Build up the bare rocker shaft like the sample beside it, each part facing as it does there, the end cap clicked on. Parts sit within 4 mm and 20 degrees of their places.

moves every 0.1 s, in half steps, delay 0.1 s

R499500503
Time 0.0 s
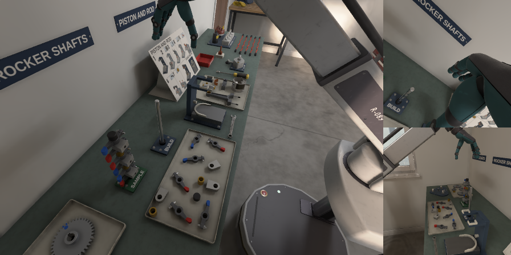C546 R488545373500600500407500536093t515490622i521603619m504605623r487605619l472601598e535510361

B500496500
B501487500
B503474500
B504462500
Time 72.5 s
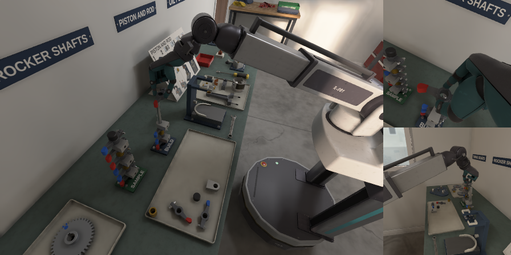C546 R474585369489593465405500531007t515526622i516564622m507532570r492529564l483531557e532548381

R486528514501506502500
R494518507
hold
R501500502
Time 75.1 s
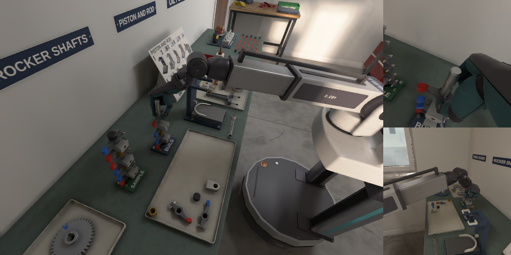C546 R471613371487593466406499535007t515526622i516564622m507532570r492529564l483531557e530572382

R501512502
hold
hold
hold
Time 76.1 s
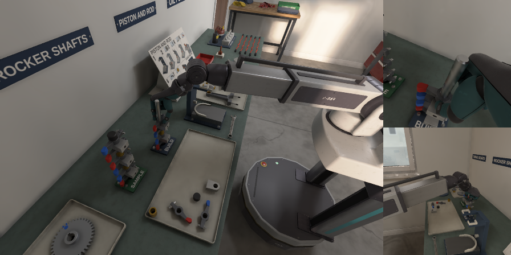C546 R471618371487593466406499535010t515524622i516565623m507532570r492528565l483531557e530576382

R501488504500502500500t500495500i500506500m500500501r500500501l500500501
R505482507t500493500i499510500m500500503r499501505l500500502
R515480511500504500500i499510500m500502511l500500508
R524480516500506500500m500501507l500500508
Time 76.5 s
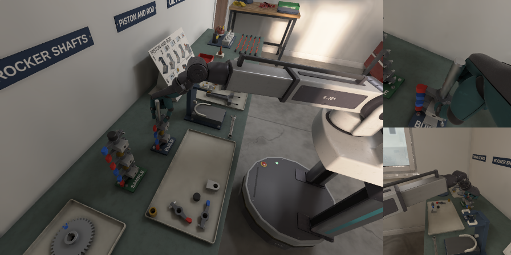C546 R471615371486593466407499536016t515520622i515571623m507532571r492529566l482531558e530574382

R533482517500508500500m500500507r500502508l500501508
R540486514499510498500i500501500m499502508r500502507l500501506
R542488503499512498500r500501504l500502505
R538490492500512500500m499503505r500500502l500501502
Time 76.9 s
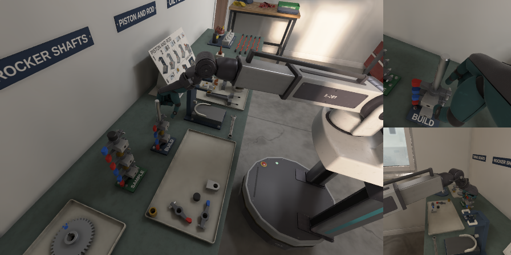C546 R478612374485593467409500542023t515517622i515577623m507533582r492531575l482531567e538571383

R534496471500514500500t500501500l500501502
R530502451500514500500m500501501r500500501
R522512427500516500500
R514520406499518498500
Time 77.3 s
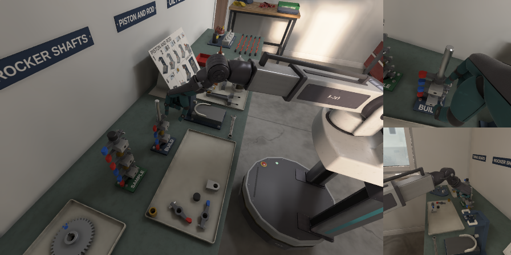C546 R486611368481593469414499551024t515517622i515578623m506536586r492531578l482532570e546571374

R503528393499518498500
R493532391500516500500
R487536391500514500500
R483538393500514500500
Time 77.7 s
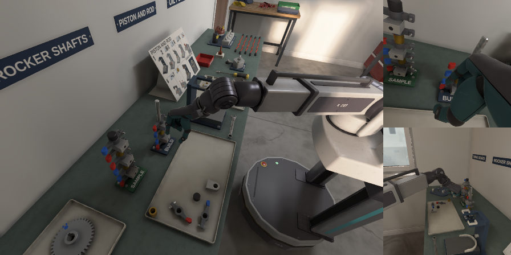C546 R487617345477593472422500562024t515518622i515578623m506536586r492531578l482532570e546575351

R480540396500514500500
R478544397498512501500
R475544398498512501500
R475544400499512498500
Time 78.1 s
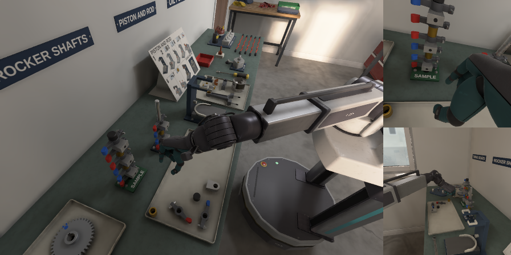C546 R482626321474593474429499570024t515518622i515578623m506536586r492531578l482532570e541583327

R476546406499512498500
R476544419500510500500
R481538441500506500500
R488528464498504501500
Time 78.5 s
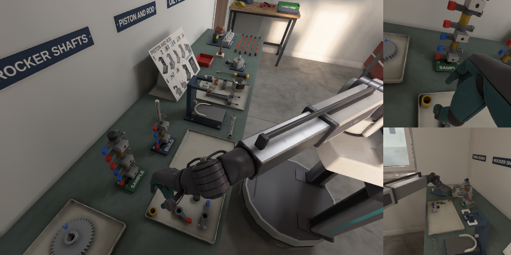C546 R477636300472593477436500576024t515518622i515578623m506536586r492531578l482532570e533591305

R494516485
hold
hold
hold
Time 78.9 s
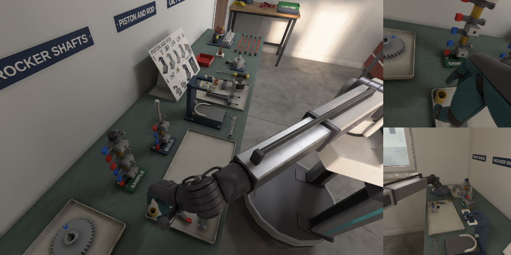C546 R475640295471593477437500578024t515518622i515578623m506536586r492531578l482532570e531595300

R494512507t500502500i500496500
R490526513t500506500i500492500
R488530513t500509500i500490500
R491528510t500511500i500489499
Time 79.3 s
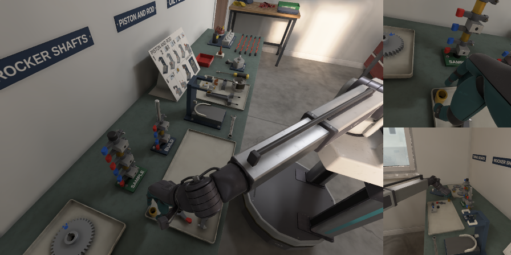C546 R474644296471593477437500578018t515521622i515572623m506536586r492531578l482532570e531598301

R495526509t500510500i500495500
R496520506t500505500i500497500
R497510503t500499500i500502501
R499504503t501503498i501496499m500500499r500500499
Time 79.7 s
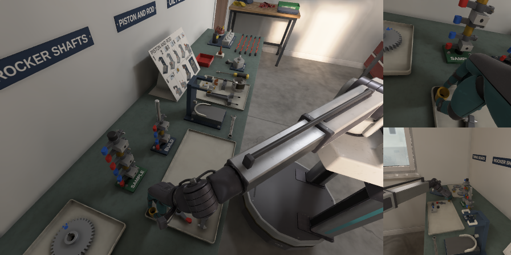C546 R473649297471593477437500578007t515530622i515566623m506536586r492531578l482532570e529602303

R499502503t501508497i501491498m500498496r500499496l501499497
Rt501511496i501489498l502499496
Ri501491498m500498496r500499496
Rt501508498i501493499m500498496r500499496l502500496
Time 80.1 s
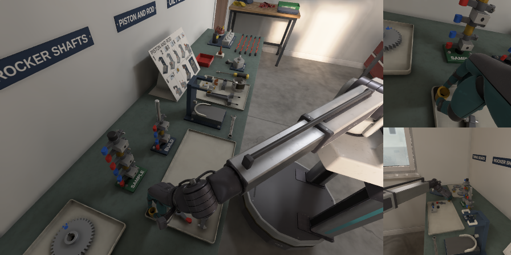C546 R473649297471593477437500578004t515530621i515565623m506534583r492530575l483531567e529603303

Rt500504499i500497499m500499496r500499496l501499496
Rt500502500i500497500m501499496r500499496l501499496
R499498503m500499496r500499496l500500498
R500484506t500504499m500500497r500500497
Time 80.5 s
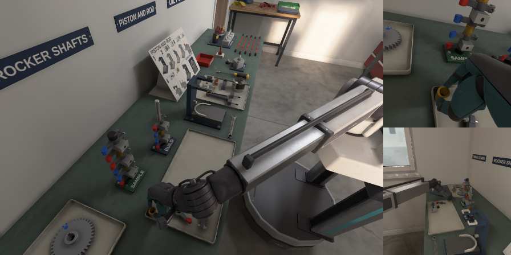C546 R473649297471593477437500578004t515530622i515566623m507533578r492529571l484530562e529603303

R501464513t501506499i501495499
R498442529
R499426546
R499414563t500507498i500493499r500500498
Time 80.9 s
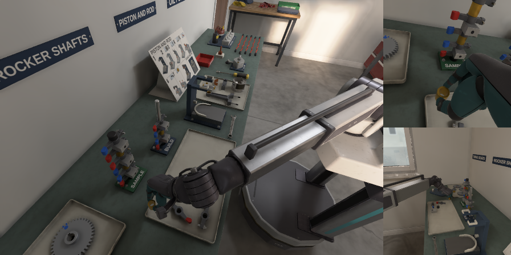C546 R473640301471593477437500578004t515530622i516565623m507533576r492529569l483531561e529597305

R498408576t500508498i501492499m500500499r500500497
R498408581t500509497i501490498m500499497r500500496l501500499
R497410585t501511497i501489498m500499496l501500498
R497412589t502512496m500499496r500500496l501500498
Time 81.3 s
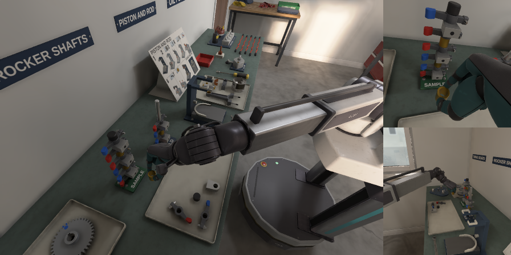C546 R473620318472593477437500577003t514530622i515565623m507533574r492529567l483531560e530580319

R498416591500498500500t502513496i502488498l500500498
R497418596m500500498r499500497
R498420598
R496426598
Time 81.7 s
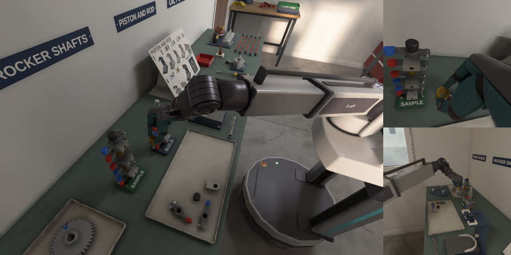C546 R473601338472593476436500577003t515530622i516564622m507532571r492529565l483531557e530564337

R498430602
R498436602
R497446596
R497468579
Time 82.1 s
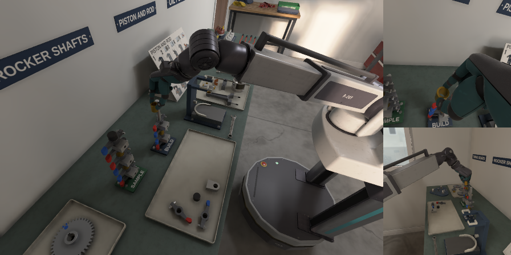C546 R472586360472593476436500577003t515530622i516564622m507532570r492529564l483531557e530550356

R499492558
R500510537
R498522518
R499518509
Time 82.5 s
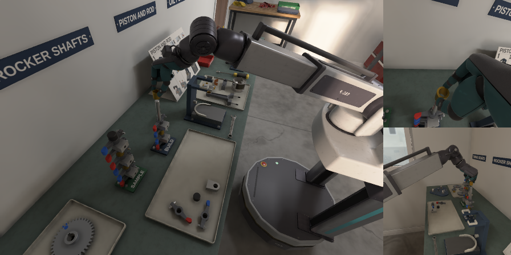C546 R472585371472593476436500577003t515530622i516564622m507532570r492529564l483531557e530548367

Rt501509497i500494499r500500498
Rt501506498i500497499m500500501r500501499l501500502
Rm500500503r500501501l501500503
Rm500500504r500501502l501500504
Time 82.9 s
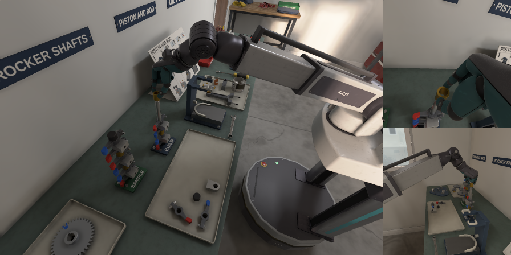C546 R472587371472593477436500577003t515531622i515565623m507532571r492529565l483531557e530550367

R500500500i501494499m500501504r500500502l501500504
R500504500
R500508500
R499510503
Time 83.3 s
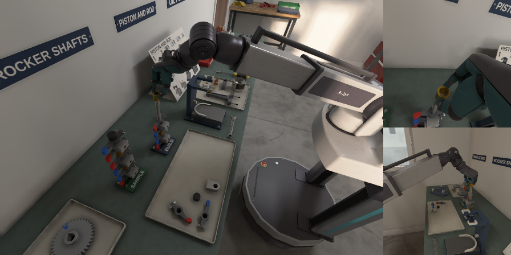C546 R472588371472593477436500577004t515531622i515566623m507533575r492529568l483531560e530550367

R499510503
R501510502
R501510502
R499508503
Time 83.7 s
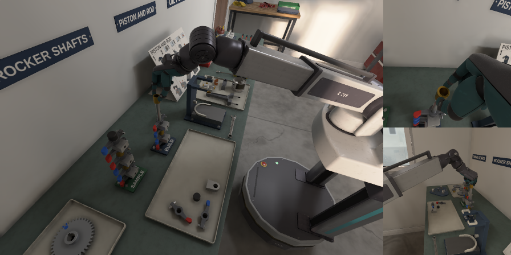C546 R472590371472593477436500577004t515531622i515566623m507533576r492529568l483531560e531552367

hold
hold
hold
R501526502
R501554502
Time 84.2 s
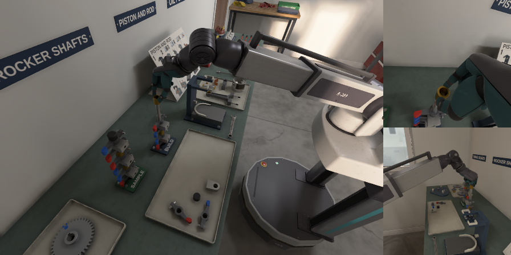C546 R472591371472593477436500577004t515531622i515566623m507533576r492529568l483531560e531553367

R500572504
R500576504
R501562502m500500501r499500500
R501540502t501507498i501493499m500499500r499500499
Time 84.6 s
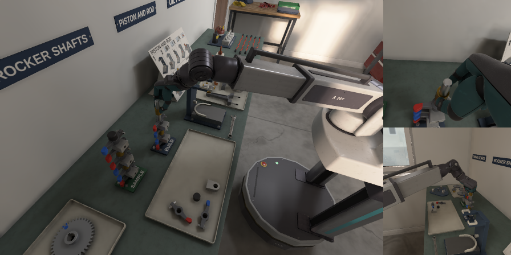C546 R472606371472593477436500577004t515530622i516565623m507533576r492529568l483531560e531566367

R499520503t500506498i500494499m500499499r500500498l501500500
Rt500505499m500500499r500500498l501500501
Rr500500499
Ri501495499m500500501
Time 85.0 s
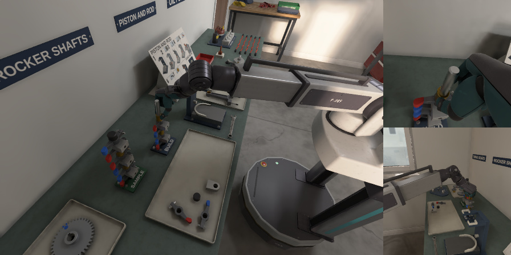C546 R472611371472593477436500577004t515530622i515565623m507533575r492529568l483530560e531571367

Rt500505499i500496500m500500501
R501500502t500502500i500499500l500500501
Rt500499500i500501500m500500499l500500499
Rl500500499
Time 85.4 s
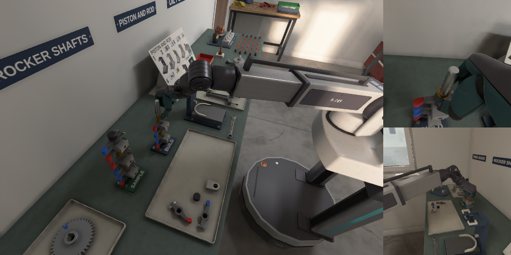C546 R472611371472593477436500577005t515530622i515566623m507533576r492529568l483530561e531571367

Rt500499500i500501500
Rt500499500i500501500l500500501
R499496503t500497500i500503500
R503488503t500492500i500507500m500501503r500500503l500500502
R509480505500498500500t500489500i500511500m500502505r500501506l500501504
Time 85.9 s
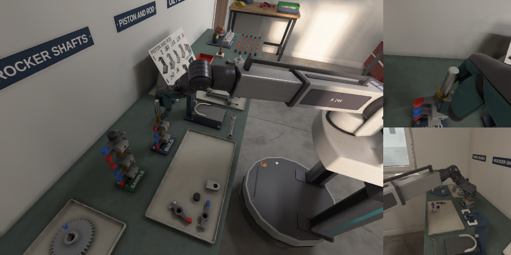C546 R472611371472593477436500577009t515527622i515568623m507533575r492529568l482530560e531570367

R520476507500494500500t500490500i500510500m500503505r499501507l500501505
R532478509500490500500m500501503r499501506l500502507
R541484505500484500500m499501503r500501504l500501506
R544488497500480500500m499501503r500501502l500501505
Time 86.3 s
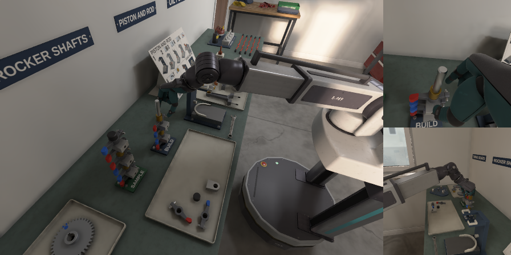C546 R478606372473593475432500573026t515516622i515579623m507535581r491530576l482532567e536567369

R545496482500472500500m500501503l500501502
R541506467499462498500l500501501
R536514449499452498500m500500502
R531522436498448501500l500500501
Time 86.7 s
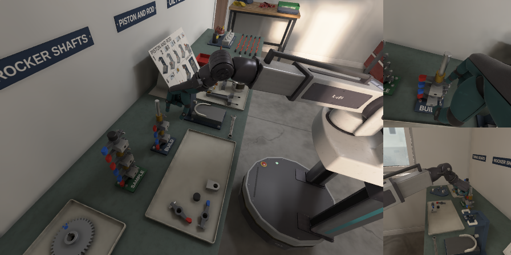C546 R487606366480593470416500554028t515515622i515580623m507536584r491531578l482532570e546566372

R525528428498444501500m500500502
R520532425499444498500m500500502
R514536421499444498500
R511540418497444499500
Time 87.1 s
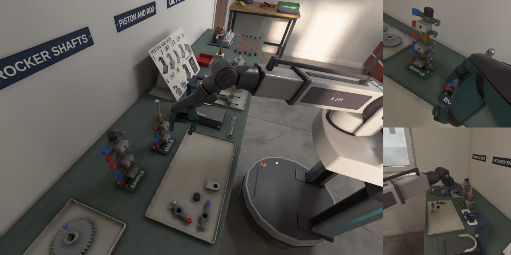C546 R493613349494594465401500515027t515515622i515580623m506536586r491531578l482532570e549571370

R506544418498446501500
R504546419498448501500
R503548415497448499500
R501550416499448498500
